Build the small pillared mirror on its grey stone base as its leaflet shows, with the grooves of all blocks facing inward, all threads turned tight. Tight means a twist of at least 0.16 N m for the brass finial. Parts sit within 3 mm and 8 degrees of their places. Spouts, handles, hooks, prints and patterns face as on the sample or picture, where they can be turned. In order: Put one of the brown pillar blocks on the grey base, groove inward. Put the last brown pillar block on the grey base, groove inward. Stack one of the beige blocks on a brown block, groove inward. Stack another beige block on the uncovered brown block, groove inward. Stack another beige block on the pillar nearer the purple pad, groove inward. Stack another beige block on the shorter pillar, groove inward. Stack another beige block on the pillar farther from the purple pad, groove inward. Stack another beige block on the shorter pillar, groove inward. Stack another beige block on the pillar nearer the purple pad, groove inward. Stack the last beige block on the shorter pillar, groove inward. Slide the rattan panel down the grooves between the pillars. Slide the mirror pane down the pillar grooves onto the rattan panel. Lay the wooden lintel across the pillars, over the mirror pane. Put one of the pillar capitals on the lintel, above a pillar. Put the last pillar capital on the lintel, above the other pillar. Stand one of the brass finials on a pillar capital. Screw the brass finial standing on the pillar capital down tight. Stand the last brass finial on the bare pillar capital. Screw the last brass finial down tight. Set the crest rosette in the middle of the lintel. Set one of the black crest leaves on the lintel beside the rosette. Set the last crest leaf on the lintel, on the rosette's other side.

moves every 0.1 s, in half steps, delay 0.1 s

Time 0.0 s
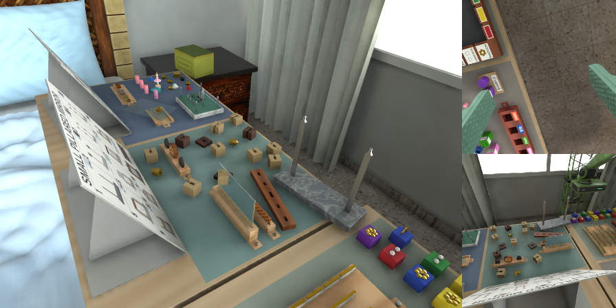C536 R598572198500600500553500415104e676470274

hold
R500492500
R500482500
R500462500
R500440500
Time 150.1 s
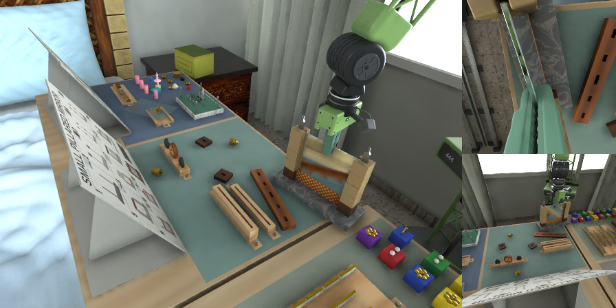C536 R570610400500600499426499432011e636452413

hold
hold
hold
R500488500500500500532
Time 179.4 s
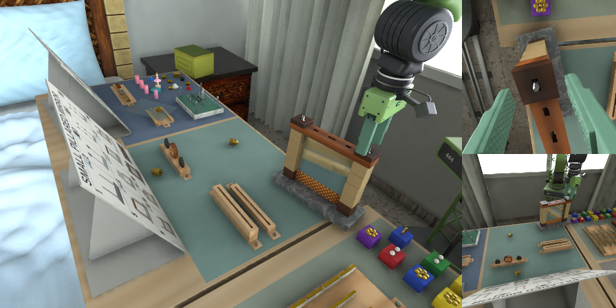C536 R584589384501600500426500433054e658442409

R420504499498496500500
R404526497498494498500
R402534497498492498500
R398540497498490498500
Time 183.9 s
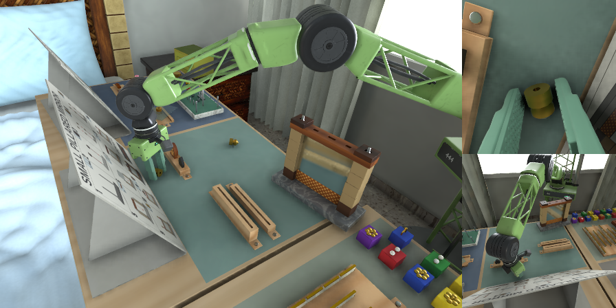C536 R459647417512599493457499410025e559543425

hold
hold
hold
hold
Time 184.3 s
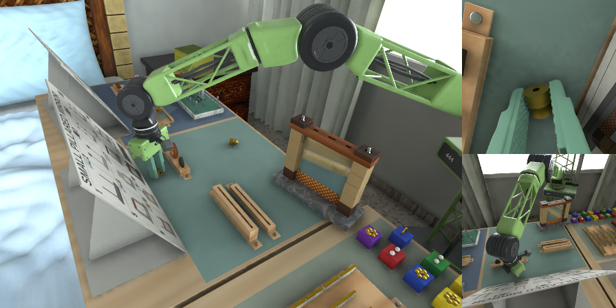C536 R459647417512599493457499410023e559543425

hold
R500488500
R502470500
R510446500502496502500
R520432502504490506500
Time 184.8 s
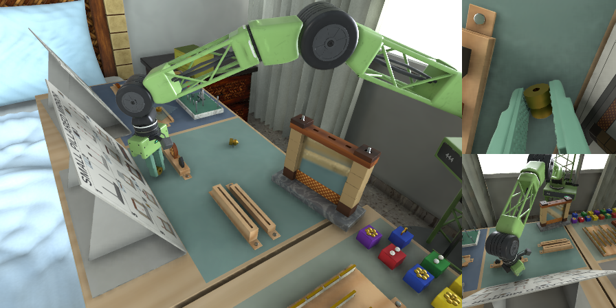C536 R459642417512599494458499409023e561538425

R534436502506480514500
R544448503506470520500
R552452501506462524500
R558452501506454526500
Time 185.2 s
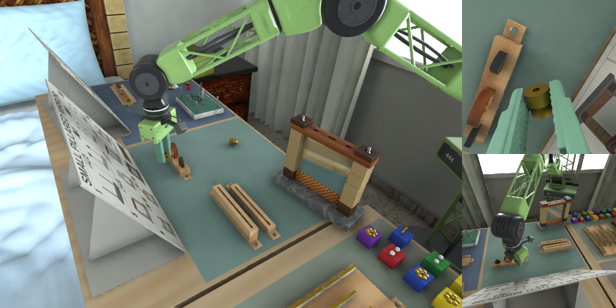C536 R467630418500600499475499403023e573513423

R566450501504448524500
R568452501500446520500
R568454501498448516500
R564456501496450512500
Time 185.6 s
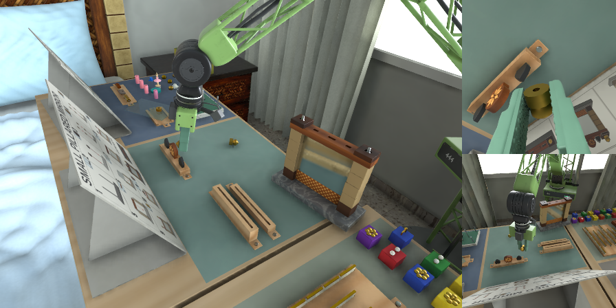C536 R479620418484599498509500400023e586495424

R560458499496452510500
R556462499496456508500
R554464499496458508500
R550466499494460508500
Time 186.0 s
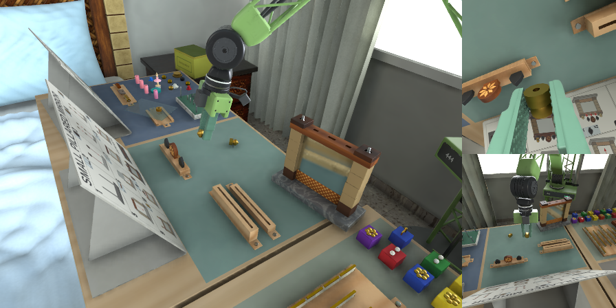C536 R494610418477597488548500412023e601477428

R550468497492462508500
R546470497492464510500
R544472497490466510500
R544474497488466510500
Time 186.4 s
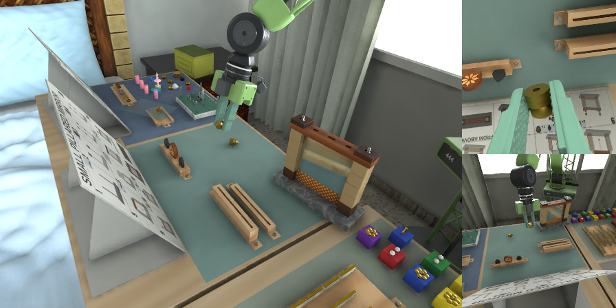C536 R505603417475594476570500429023e610469432

R544476497488468510500
R544476495486468510500
R544476495482466510500
R544476495478466510500
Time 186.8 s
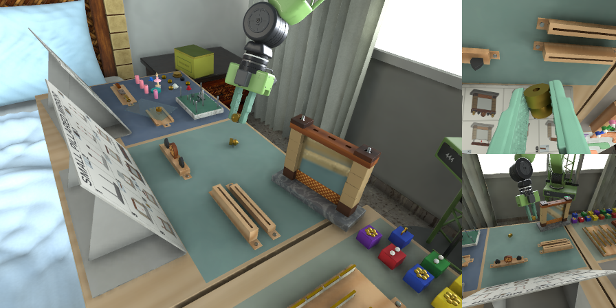C536 R515598416476589461585501448023e616464437

R550474493472466510500
R554476491466462510500
R556478491460462511500
R558478491454462511500
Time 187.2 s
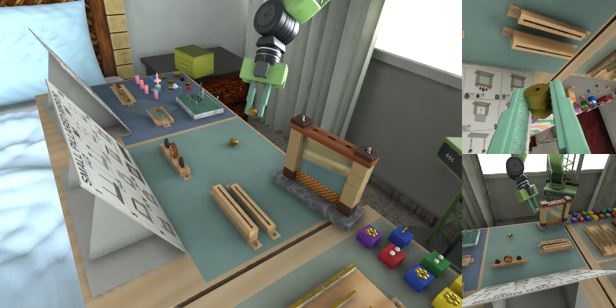C536 R526593415482576437596500473023e618463445

R556478491452464509500
R554480493450466503500
R554482491448466501500
R552486493446468499500
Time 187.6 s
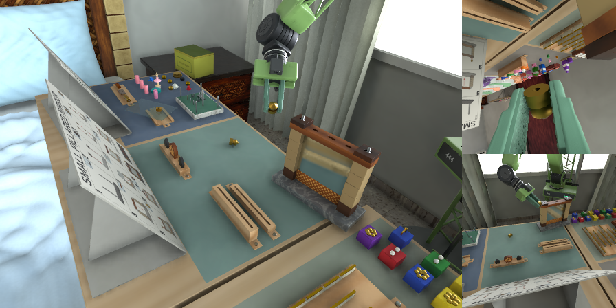C536 R538588413498547412600500498023e611471454

R558488493446470495500
R566490497450474493500
R562492499462480493500
R548498499478488494500
